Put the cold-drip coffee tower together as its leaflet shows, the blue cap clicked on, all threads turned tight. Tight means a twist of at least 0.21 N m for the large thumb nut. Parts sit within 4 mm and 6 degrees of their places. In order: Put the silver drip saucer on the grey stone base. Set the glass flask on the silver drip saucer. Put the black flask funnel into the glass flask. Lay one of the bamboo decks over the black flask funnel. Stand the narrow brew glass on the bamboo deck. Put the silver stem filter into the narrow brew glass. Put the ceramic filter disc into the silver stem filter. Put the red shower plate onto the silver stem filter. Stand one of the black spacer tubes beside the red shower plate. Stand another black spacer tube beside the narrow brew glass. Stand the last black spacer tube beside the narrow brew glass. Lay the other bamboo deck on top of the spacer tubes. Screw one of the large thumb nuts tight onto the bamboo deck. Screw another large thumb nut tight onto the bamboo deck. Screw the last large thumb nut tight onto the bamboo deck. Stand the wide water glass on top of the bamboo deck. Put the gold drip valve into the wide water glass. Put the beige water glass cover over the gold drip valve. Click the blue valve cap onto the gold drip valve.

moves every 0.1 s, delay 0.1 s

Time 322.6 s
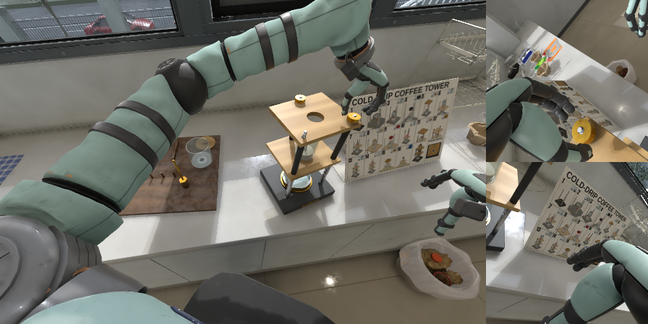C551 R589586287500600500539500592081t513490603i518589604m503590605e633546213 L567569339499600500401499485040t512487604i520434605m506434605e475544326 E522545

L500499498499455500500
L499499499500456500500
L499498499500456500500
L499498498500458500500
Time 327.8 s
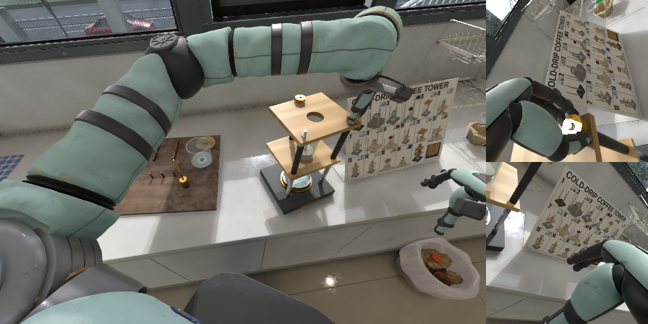C550 R589586287500600500539500592081t513490603i518589604m503590605e633546213 L567574340501600499430500429019t518477604i521445605m504447604e476536325 E522545

Lt493472488
L499504499500502500500
L499504499500509500500
L499504499500515500500t492472488
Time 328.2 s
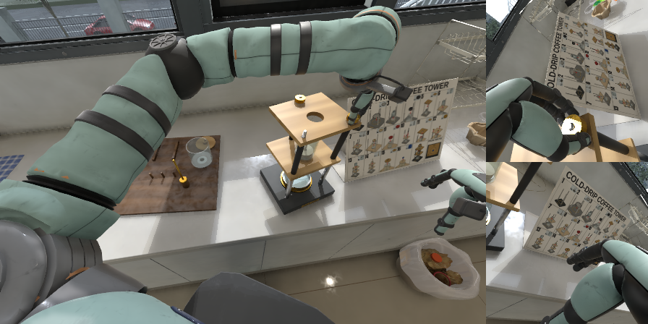C550 R589586287500600500539500592081t513490603i518589604m503590605e633546214 L567574340501600499429500430019t517477604i521445605m504447604e475536325 E522545

L499504499500512500500
hold
hold
hold
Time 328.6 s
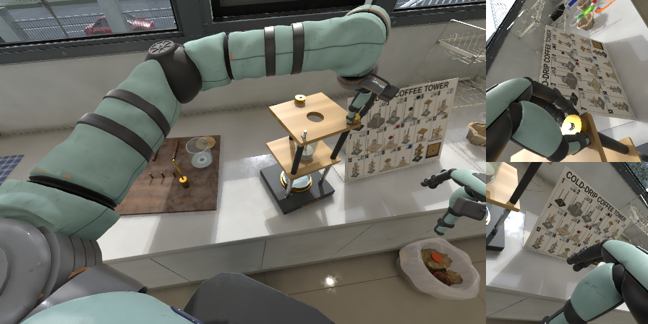C550 R589586287500600500539500592081t513490603i518589604m503590605e633546213 L567574340500600499420500441019t517477604i521445605m504447604e474538326 E522545

L499504499500509500500t491472488
L499504499500516500500
L499504499501512500500
hold
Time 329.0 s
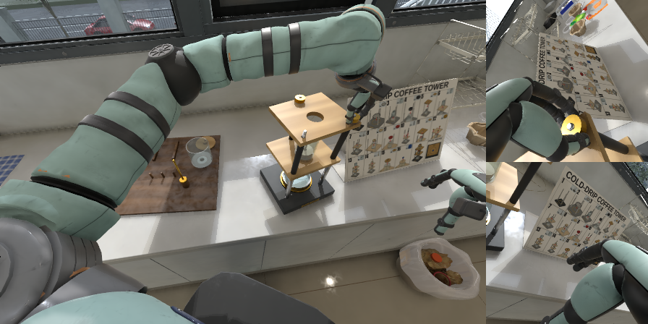C550 R589586287500600500539500592081t513490603i518589604m503590605e633546214 L567574340500600499415500447019t516477604i521445605m504446604e473540327 E522545

L499504499500502500500t490472488
hold
Lt495478492i498511496m501511495
L499501500t496493498i499504499m501504499
